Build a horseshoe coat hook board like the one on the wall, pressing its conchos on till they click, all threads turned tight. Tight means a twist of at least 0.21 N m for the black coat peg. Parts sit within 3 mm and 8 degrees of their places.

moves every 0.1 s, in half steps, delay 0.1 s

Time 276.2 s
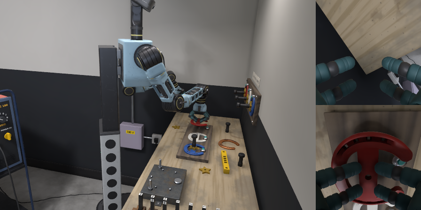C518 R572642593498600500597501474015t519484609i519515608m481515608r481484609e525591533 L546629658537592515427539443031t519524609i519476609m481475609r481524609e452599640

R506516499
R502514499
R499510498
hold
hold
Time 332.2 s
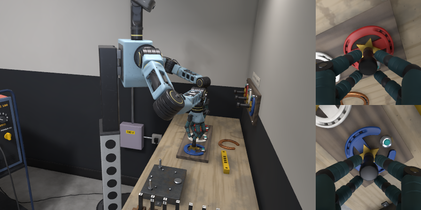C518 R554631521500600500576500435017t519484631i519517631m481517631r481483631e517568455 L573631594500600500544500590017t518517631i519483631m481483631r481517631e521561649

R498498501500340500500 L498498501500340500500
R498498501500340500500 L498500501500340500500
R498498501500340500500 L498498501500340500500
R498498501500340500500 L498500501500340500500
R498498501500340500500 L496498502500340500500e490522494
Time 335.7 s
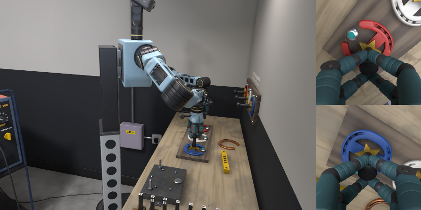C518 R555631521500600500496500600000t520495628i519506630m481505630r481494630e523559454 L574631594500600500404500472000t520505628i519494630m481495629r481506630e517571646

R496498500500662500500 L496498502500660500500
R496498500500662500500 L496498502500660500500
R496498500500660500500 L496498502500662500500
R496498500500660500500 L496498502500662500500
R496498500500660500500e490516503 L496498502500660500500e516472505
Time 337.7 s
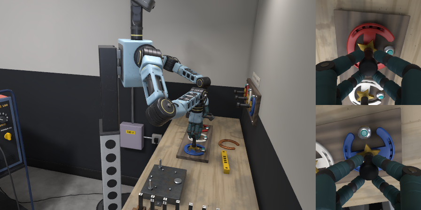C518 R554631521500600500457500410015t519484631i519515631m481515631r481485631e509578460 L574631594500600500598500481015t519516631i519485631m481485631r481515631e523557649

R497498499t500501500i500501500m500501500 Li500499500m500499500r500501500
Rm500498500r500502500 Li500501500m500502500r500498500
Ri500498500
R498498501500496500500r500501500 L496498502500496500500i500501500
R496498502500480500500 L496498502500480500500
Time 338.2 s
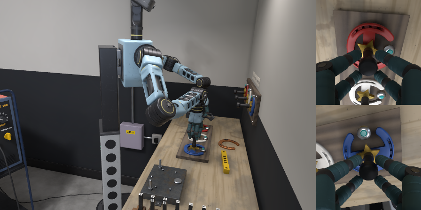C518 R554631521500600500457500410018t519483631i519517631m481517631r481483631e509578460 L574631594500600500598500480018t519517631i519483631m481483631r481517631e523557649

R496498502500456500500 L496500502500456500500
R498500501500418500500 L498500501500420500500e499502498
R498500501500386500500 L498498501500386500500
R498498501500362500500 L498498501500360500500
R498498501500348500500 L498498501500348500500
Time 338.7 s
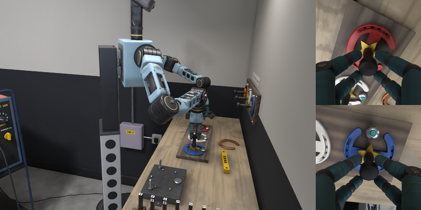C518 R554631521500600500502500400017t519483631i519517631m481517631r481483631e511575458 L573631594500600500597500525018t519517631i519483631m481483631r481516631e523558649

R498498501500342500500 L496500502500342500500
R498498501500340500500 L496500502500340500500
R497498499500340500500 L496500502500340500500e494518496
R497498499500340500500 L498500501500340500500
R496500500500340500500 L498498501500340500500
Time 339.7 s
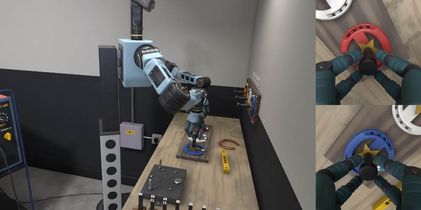C518 R554631521500600500582500558017t519483631i519517631m481517631r481483631e521562454 L573631594500600500424500565018t519517631i519483631m481483631r481516631e519566648

R498498501500340500500 L496500502502340499500
R498498501499340498500 L498498501501340497500
R496498502497340499500 L496500502499340498500e487524488
R496500502497340499500 L498498501499340498500
R496498502498340501500 L498498501500340500500
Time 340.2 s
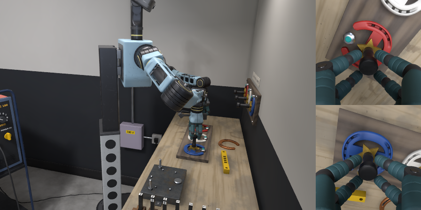C518 R554631521500600500486500599017t519483631i519517631m481517631r481483631e523559453 L573631594500600500407500463018t519517631i519483631m481483631r481516631e517571646

R498498501500340500500 L496500502500340500500
R498498501500340500500 L496500502500340500500
R498498501500340500500 L496500502502340499500e486528480
R498498501499340498500 L498498501502340499500
R498500501499346498500t500506500i500496500m500495500r500505500 L498498501502346499500t500494500i500505500m500505500r500495500
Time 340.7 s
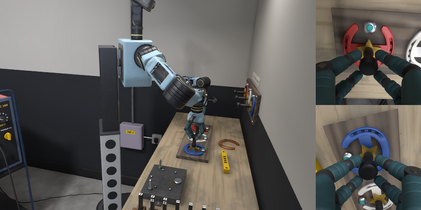C518 R554631521500600500406500534017t519483631i519517631m481517631r481483631e525557453 L573631594500600500490500400018t519517631i519483631m481483631r481516631e514577642

R496500502500370500500 L498500501500370500500
R496498502500402500500t500506500i500496500m500495500r500505500 L496500502500402500500t500494500i500505500m500505500r500495500
R496498502500438500500t500506500i500496500m500495500r500505500 L496500502502440499500t500494500i500505500m500505500r500495500
Rt500500499i500496500m500495500r500505500 Lt500494500i500505500m500505500r500497500
Ri500496500m500495500r500505500 Lt500494500i500505500m500501500r500501500
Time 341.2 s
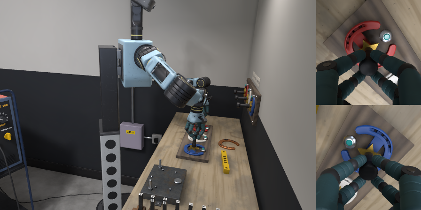C518 R554631521500600500408500460005t519491632i519512631m481510631r481490631e526556453 L573631594500600500561500421003t519509632i519489631m481489631r481510631e511582638

R496498502500500500500i500495500m500494500r500506500 L496498502499498498500t500495499i500506500r500501500
R498498501500518500500i500495500 L496500502499518498500i500503499m500503499r500497499e506492508
R498500501500542500500i500494499 L496500502500542500500t500489495i500514493m500516494r500485494
R498500501500580500500t500503499i500494497m500493497r500508497 L498500501500580500500t499483491i500523487m500524488r500476488
R498500501500616500500t500511496i500482491m500481490r500519490 L498498501500614500500i500523487m500523488r500477488
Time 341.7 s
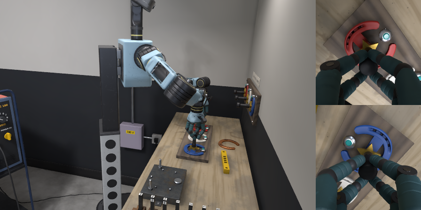C518 R554631521500600500404500470005t519488631i519509632m481508632r481492632e526556453 L573631594500600500551500414000t520505632i519492631m481493631r481508631e511581639

R498500501500640500500t500518491i500473483m500471481r500529481 L498498501500640500500t499484491i500523486m500522487r500478487
R498500501500652500500t499519490i500470480m500469478r500532478 L499498503500652500500t499483490i500526484m500524485r500476485e519468524
R498498501500658500500i500472481m500469479 L499498503500658500500t499481489i500528482m500526483r500473483
R498498501500660500500 L498498501498660501500t499481488i500530481m500527482r500472482
R498498501500660500500 L498498501498660501500
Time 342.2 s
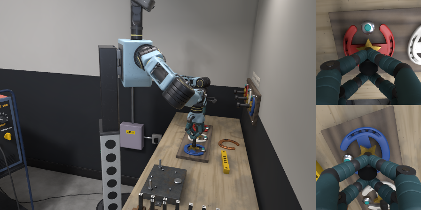C518 R554632521500600501428500570000t519494628i519506630m481505631r481494631e524558453 L573631594500600501450501414000t520503630i519493631m481495630r481506630e515575644

R498498501498660501500 L498498501500660500500
R498498501500662500500 L498498501500660500500e519468515
R497498499501662502500 L496498502500660500500
R497498499501662502500 L496498502500660500500
R496498500501660502500 L496498502501662502500
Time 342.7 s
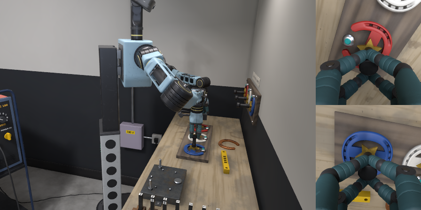C518 R555632521500600500518500598000t519494628i519506630m481505631r481494631e523560454 L574631594501600500400501494000t520503630i519493631m481495630r481506630e517570646

R496498500500660500500 L496498502501662502500
R496498500500660500500 L496498502501660502500
R496498500500660500500 L496498502500660500500e513470507
R495498503500662500500 L496498502500660500500
R495498503502662499500e487518505 L496498502500660500500
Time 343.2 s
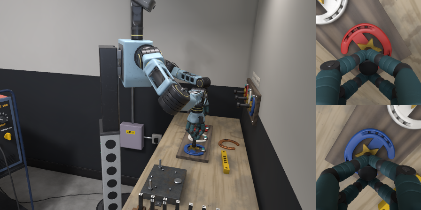C518 R555632521500600500596500529000t519495628i519506630m481505631r481494631e520563454 L574632594500600500449500586000t520503630i519493631m481495630r481506630e520566648

R495498503502662499500 L496498502500660500500
R495498503502660499500 L497498504500662500500
R496498504503660501500 L497498504500662500500
R496498504502660499500 L497498504500662500500
R496498504502660499500 L497498504500660500500e511476499
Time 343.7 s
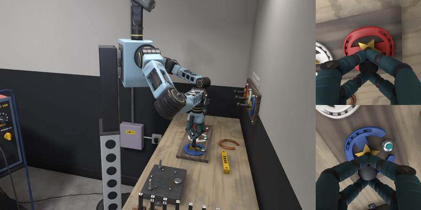C518 R555632521500600500561500421000t519495628i519506630m481505631r481494631e516569456 L573632594500600500562500578000t520503630i519493631m481495630r481506630e522560649

R496498504500660500500 L497498504500658500500
R497498504500654500500t499514492i500473482m500470480r500530479 L497498504500654500500t499482489i500529481r500473482
R497498504500630500500t499508495i500481488m500479486r500522486 L497498504500630500500t499489493i500521487m500519488r500481488
R497498504500598500500t499498500i500497497m500497496r500504496 L497498504500600500500t499503499i500505496m500502497r500497497
R497498504499562498500t499490503i500509501m500510500r500491500 L499498503500560500500t499512501i500492500m500490501r500509501
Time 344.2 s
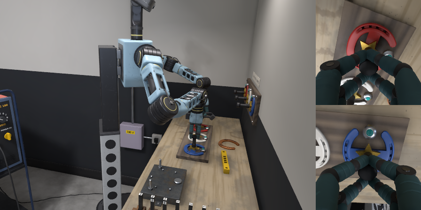C518 R554632521499600500470500405000t519493628i519506630m481505630r481494631e510577459 L573632594500600500600500494000t520504630i519493630m481495630r481507630e523557649

Rt499489503i500511501m500511501r500489500 L499498503t499513501i500490500m500488501r500511501
Rt499489503i500512502m500512501r500488501 Lt499512502i500490501m500487502r500512502
Ri500509501r500491500 L496500502500504500500t499506501i500493501m500490501r500509501
Rt500499500i500503500m500503500r500497500 Lt499501500i500498500m500497500r500502500
Rt500501500i500499500m500499500r500501500 Lm500501500r500499500
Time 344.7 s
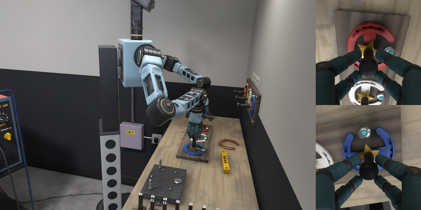C518 R554632521500600500457500410021t518482632i519519631m481518631r481482631e508578460 L573632594500600500598500481019t519518631i519482631m481481631r481519631e523557649

R498498501500496500500m500499500 L498498501499498498500i500501500
R498498501500480500500t500501500m500499500 L498498501499482498500t500499500m500502500
R499498503500456500500 L496498502500458500500r500499500
R497498504500420500500 L496500502500418500500
R498500501500386500500 L498500501500384500500e496508500
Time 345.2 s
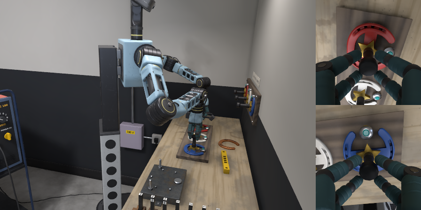C518 R554632521500600500470500405018t518483631i519517631m481517631r481483631e509577460 L573632594500600500600500493017t518517631i519483631m481483631r481517631e523557649

R498498501500360500500 L498498501500360500500
R497498499500348500500 L498498501500348500500
R497498499500342500500 L496498502500342500500
R497498499500342500500 L496498502500340500500
R497498499500340500500 L496500502500340500500e494518496
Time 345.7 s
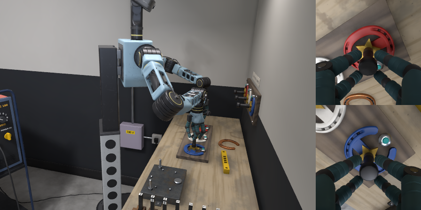C518 R554632521500600500561500421018t518483631i519517631m481517631r481483631e515570456 L573631594500600500562500578017t518517631i519483631m481483631r481517631e522560649

R498500501500340500500 L496500502500340500500
R498500501500340500500 L498500501500340500500
R496500502500340500500 L498500501500340500500
R498498501500340500500 L498498501502340499500
R496498502500340500500 L498498501500340500500e492520493
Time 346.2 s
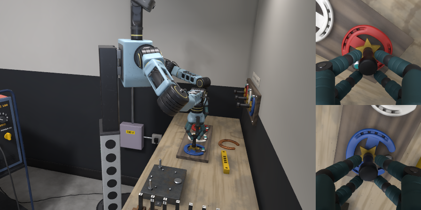C518 R554632521500600500598500517018t518483631i519517631m481517631r481483631e520564454 L573632594500600500459500591017t518517631i519483631m481483631r481517631e520564648

R498498501500340500500 L496498502500340500500
R498498501500340500500 L496500502499338498500
R498498501500340500500 L496500502500338500500
R498498501500340500500 L498500501502340499500
R496498500497340499500 L498500501502340499500e488524486
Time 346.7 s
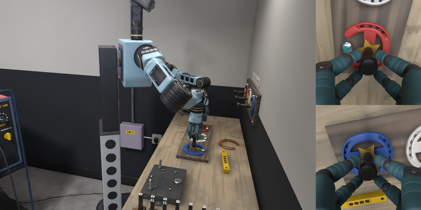C518 R554632521500600501530499595018t518483631i519517631m481517631r481483631e522560454 L573632594500600500400500505017t518517631i519483631m481483631r481517631e518569647

R496500500497338499500 L498498501502340499500
R498500501499338498500 L496498502499340498500
R498498501500340500500 L496498502499340498500
R498498501500340500500 L496500502499340498500e485526483
R498498501500340500500 L498500501500340500500
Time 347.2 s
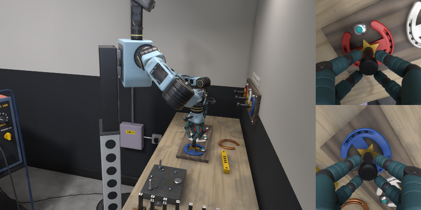C518 R554632521500600500429500570018t518483631i519517631m481517631r481483631e524558453 L573631594500600500449500414017t518516631i519483631m481483631r481517631e515574644

R498498501499340498500 L496500502500340500500
R496498502499346498500t500506500i500495500m500495500r500505500 L496500502500346500500t500495500i500505500m500505500r500495500
R496498502499370498500 L496500502502370499500
R496500502500402500500t500506500i500495500m500495500r500505500 L498498501502402499500t500495500m500505500r500495500e492514484
R498500501500440500500t500506500i500494500m500495500r500505500 L498498501502440499500t500495500i500505500m500505500r500495500
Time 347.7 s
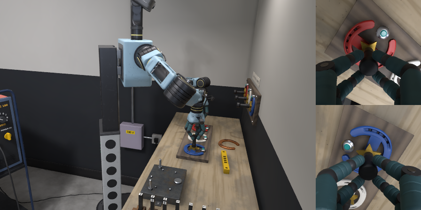C518 R554632521500600500403500477009t518488632i519513631m481513631r481487631e525556453 L573632594500600500546500411009t518512631i519487631m481487631r481513631e512580640

Rt500500499i500495500m500495500r500505500 L496500502500468500500t500495500i500505500m500505500r500495500
Ri500494500m500495500r500505500 Lt500501500i500505500m500501500r500501500
R496498502500498500500i500494500m500495500r500506500 L496500502500498500500t500497498i500505498m500506498r500495498
R497498504500518500500t500501500i500497499m500498499r500502499 L498500501500518500500t500488495i500516492m500517492r500483492
R499500503500542500500t500509497i500486493m500488494r500514493 L498498501500544500500t500483492i500522487m500523487r500476487
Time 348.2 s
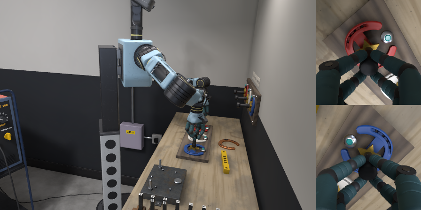C518 R554632521500600500409500459004t519488631i519509633m481509632r481490632e526556453 L573632594500600500562500422002t519510631i519491631m481491631r481510631e511581639

R499500503500580500500t500517492i500475485m500477486r500525485 L498498501500582500500i500520489m500521489r500478488
R498498501500616500500t500521489i500469479m500470481r500531480 L498498501500616500500t499487493i500520488m500520488r500479488
R499498503500640500500t499517490 L499498503500640500500e518472522
R498498501500652500500m500473482r500528481 L498498501500652500500t499486492i500523486m500522486r500477486
R498498501500658500500 L498498501500658500500t499484491i500525484m500525484r500474484
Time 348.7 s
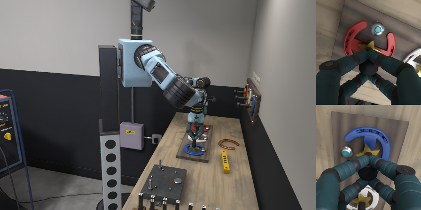C518 R554632521500600500403500523000t519495628i519506631m481505630r481494630e525557453 L573632594500600501501501400000t519505629i519493630m481494629r481506630e513578641

R498498501500660500500t499515492 L498498501498660501500i500527483m500526483r500473483
R498498501500660500500 L498498501498660501500t499484491e519466520
R498498501500660500500 L498498501498660501500
R498498501500660500500 L496498502500660500500
R498498501500662500500 L496498502500660500500
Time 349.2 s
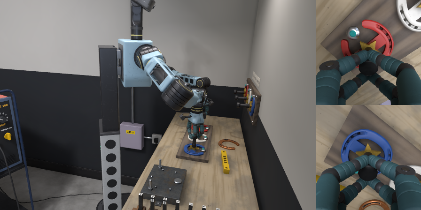C518 R554632521500600500485500599000t519495629i519506631m481505630r481494630e523559454 L573632594500600500407500462000t519505629i519494629m481495629r481506630e517571646

R496498502500662500500 L496498502500660500500
R496498502500662500500 L496498502500660500500
R496498502500660500500 L496498502500662500500i500526483e515470508
R496498502502660499500e492510502 L496498502500662500500
R496498502502660499500 L496498502501660502500
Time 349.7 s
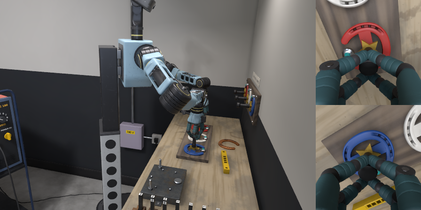C518 R555632521500600500575500566000t519495629i519506630m481505630r481494630e521562454 L573632594501600500417500556000t519504629i519494629m481495629r481506630e519567647

R496498502502660499500 L496498502501660502500
R496498502500660500500 L496498502501660502500
R496498502501662502500 L496498502500660500500
R496498502500662500500 L497498504500660500500
R496498502502662499500 L497498504500662500500e512476501
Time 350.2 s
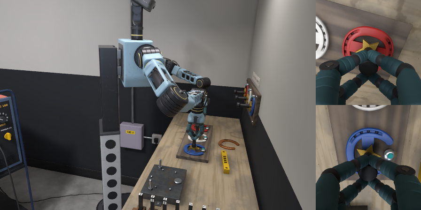C518 R555632521500600500593500464000t519495629i519506630m481505630r481494630e519565455 L573632594500600500512500599000t519504629i519494629m481495629r481506630e521563648

R497498504500660500500 L497498504500662500500
R497498504500660500500 L497498504500660500500
R497498504500658500500 L497498504500660500500
R497498504499654498500i500472481m500474483r500528482 L497498504500654500500r500474483
R497498504499630498500t499509495i500480488m500482489r500520488 L497498504500630500500t499490494i500518489m500518489r500482489
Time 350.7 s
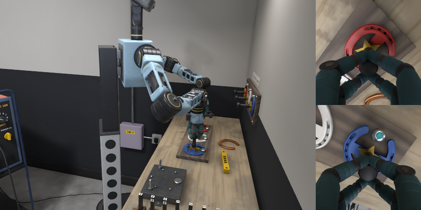C518 R554632521499600500511500401000t519495629i519506631m481505630r481494630e514572457 L573632594500600500594500535000t519504629i519494629m481495629r481506630e523559649

R497496504499600498500t499498500i500497497m500498498r500503497 L497498504500598500500t499502500i500503498m500502498r500498498
R497496504500562500500t499490502i500509500m500510501r500491500 L499498503500560500500t499511502i500491501m500490501r500509501
Rt499488503i500511501m500512502r500489501 L499498503500532500500t499512503i500489502m500488502r500511502
Rt499488503i500512501m500512502r500488502 Lt499512502i500489502m500487502r500512502
Rt500494501i500509500m500510501r500492501 Lt500506500i500492501m500490501r500509501
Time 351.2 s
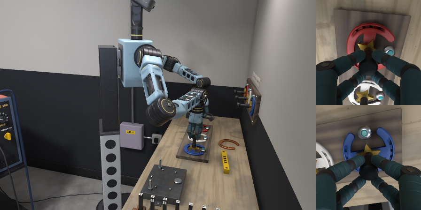C518 R554632521500600500458500409012t519485631i519514631m481513631r481486631e509578460 L574632594500600500598500481012t519515631i519486631m481486630r481514631e523557649

Rt500499500i500503500m500503500r500498500 Lt500501499i500498500m500497500r500503500
Rt500502500i500499500m500499500r500501500 Lt500498500i500501500m500501500r500499500
R498500501500496500500t500495500i500505500m500505500r500494500 L496498500500496500500t500506500i500494500m500495500r500506500
R498500501499480498500t500491500i500509500m500508500r500491500 L496498502500480500500t500509500i500491500m500492500r500509500e502496499
R498500501499458498500i500508500 L496498502500456500500t500509500r500508500
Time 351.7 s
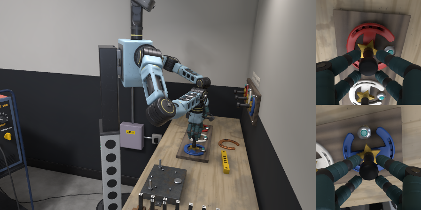C518 R554632521500600500459500409028t518478632i519522631m481522631r481478631e509578460 L573632594500600500598500483028t519523631i519478631m481478631r481523631e523557649

R498498501499420498500i500505500m500505500 L498500501500418500500
R498498501500384500500 L498500501500384500500
R498498501500360500500 L498500501500360500500
R498498501500348500500 L498498501499348498500e494514501
R497498499500344500500 L496500502502344499500
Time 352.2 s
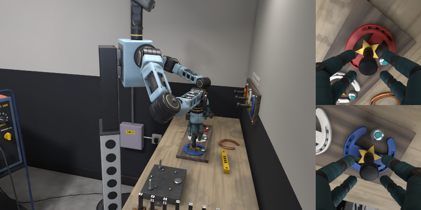C518 R555632521500600500522500402037t518473631i519527631m481527631r481473631e513573457 L574632594500600500589500545038t519527631i519473631m481473631r481527631e523559648

R496498500500342500500 L496498502500342500500
R496498500500340500500 L496498502500340500500
R497500499500340500500 L498498501500340500500
R499500498500340500500 L499498503500340500500e493518495
R501498497500340500500 L502500504500340500500
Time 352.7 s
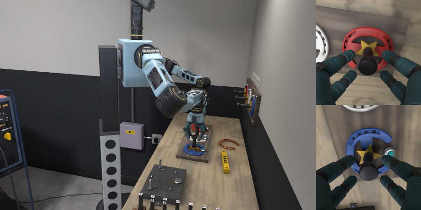C518 R554632521500600500597500474038t518473631i519527631m481527631r481473631e518566455 L573632594500600500502500600038t519527631i519473631m481473631r481527631e521562648

R503498496500340500500 L502500508502340499500
R503498496500340500500 L500500509500338500500
R505498497498340501500 L496498511501338497500e487522502
R507498501499340498500 L495500512499340498500e486522503
R508498507499340498500 L490498512499340498500e486522503
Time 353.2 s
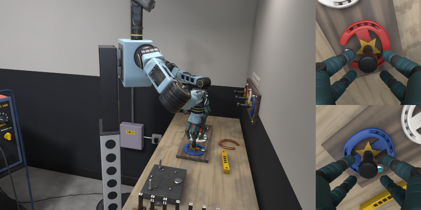C518 R555632520500600500568500574038t518473631i519527631m481527631r481473631e521561454 L574632595500600500412500547038t519527631i519473631m481473631r481527631e519566648

R507498510500340500500 L487500509500340500500e483526502
R506498513498338501500 L483500506500340500500
R504500516498338501500 L481500503500340500500
R500500518499338498500 L481498498500340500500
R495498521499340498500 L481498494502338499500
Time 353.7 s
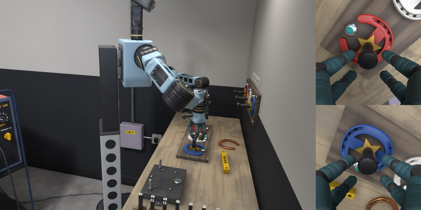C518 R557632522500600500465500594038t518473631i519527631m481527631r481473631e525560455 L572632596500600500417500444038t519527631i519473631m481473631r481527631e515572648

R488498520500340500500 L482498487502338499500e480532479
R482498518500340500500 L485500483502340499500e482532473
R479498513500340500500 L490500480500342500500e486530467
R477498507500346500500t500501500i500499500m500499500r500501500 L496500479500346500500t500496500i500504500m500504500r500496500e487530462
R479498502500372500500t500512496i500483495m500482495r500518495 L500498482500370500500t500488497i500518495m500518495r500482495
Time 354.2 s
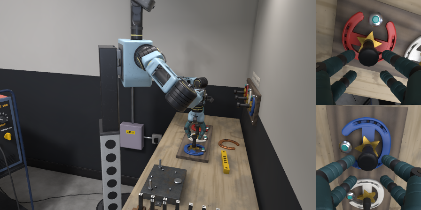C518 R554632526500600500400500502037t518473631i519527631m481527631r481473631e527560456 L569632593500600500522500403037t519526631i519474631m481474631r481526631e511580643

R482498500500402500500t500506500i500495500m500495500r500505500 L503500487502402499500t500496500i500505500m500504500r500495500
R487500500500440500500t500504500i500496500m500496500r500504500 L501500493502440499500t500496501i500504501m500504501r500496501
Rt500497501i500503501m500499502r500501502 Lt500502501i500497501m500501502r500499502
Rm500497501r500503501 Lr500497501
Rm500496500r500504500 L498500501499496498500t500502500m500505500r500495500
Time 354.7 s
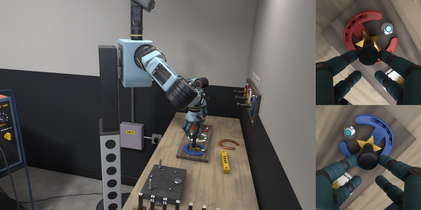C518 R552632525500600500409500459028t519477631i519522631m481518631r481482631e527559456 L570632591500600501562501421028t519522631i519478631m481482631r481517631e510582639

R498498501m500495500r500505500 Lm500505500r500494500
Rm500495500r500505500 Lm500505500r500494500
Rm500495500r500505500 L496498502500500500500m500505500r500495500
Rm500495500r500505500 Lm500505500r500494500
Rm500495500r500505500 Lm500505500r500494500
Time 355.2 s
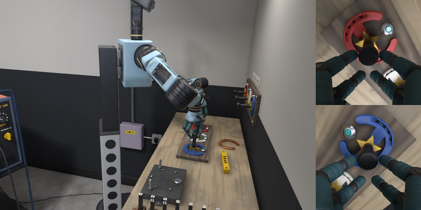C518 R552632525500600500409500458031t519476631i519523631m481512631r481488631e527559456 L570632591500600500562500422030t519523631i519477631m481489631r481510631e510582639

Rm500495500r500505500 Lm500505500r500495500
Rm500495500r500505500 Lt500498499i500502499m500504499r500497499
Rt500509497i500487496m500487494r500512494 Lt500480493i500529488m500526484r500474483
Rt500527488i500462480m500465474r500534474 Lt500495500i500505500m500504499r500498499
Rt500499501i500500501m500498500r500502500 Lt500494498i500509497m500511495r500489494
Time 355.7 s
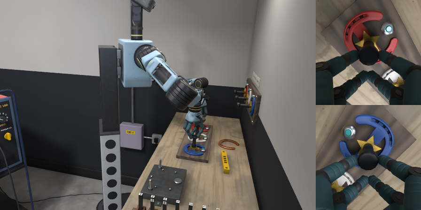C518 R552632525500600500409500459024t519479630i519520630m481506631r481494631e527559456 L570632591500600500562500422023t518520630i519481630m481494630r481505631e510582639

Rt500515495i500476490m500475485r500525485 Lt500477489i500534481m500533476r500466475
Rt500531483i500456469m500458460r500542461 Lt500463476i500551458m500547450r500453449
Rt500541471i500448449m500452438r500548439 Lt500460471i500553449m500548440r500452439
R498500501499504498500 L496498502500504500500i500552449
R501498502499522498500i500448449m500452439 L496498504500522500500
R506498504499548498500t500539473 L493498508500548500500t500461473i500552448
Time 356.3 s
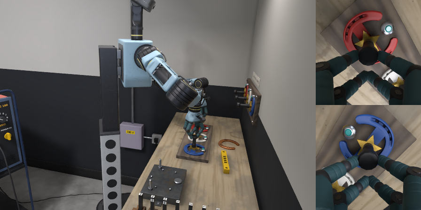C518 R552632526500600500409500460021t518481629i519518630m481505631r481496630e528559456 L570632591500600500561501421021t518518629i519481630m481495630r481504630e510582638

R513498503500586500500r500547440 L492498515499586498500
R517498503502618499500 L490498521499618498500e508476538
R520498499502638499500 L495498525498638501500e513468543
R520498495499648498500 L497498526498648501500e516464541
R519498488499652498500 L502498526498652501500
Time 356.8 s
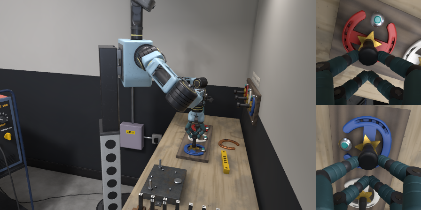C518 R556632526500600501403499525021t518481629i519518630m481505631r481496630e527561457 L569632594500600501499501400020t518518629i519481630m481495630r481504630e511579644

R515498486500652500500 L508498525500652500500
R512498483500654500500 L512498523500652500500
R507498479500654500500 L516498519500654500500
R503498479500654500500 L519500515498654501500
R497498477500652500500 L521500510498654501500e524462504
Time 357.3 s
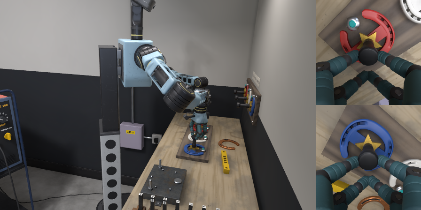C518 R559632522500600501473499596021t518481629i519518630m481505631r481496630e525561456 L571632598500600501413500450020t518518629i519481630m481495630r481504630e514573649

R491498478498652501500 L522498504498652501500
R487498479498654501500 L522498500500652500500
R482498482498654501500 L520498495500654500500
R479498486500654500500 L520498490500654500500
R475498490500654500500i499448448 L515500486500654500500
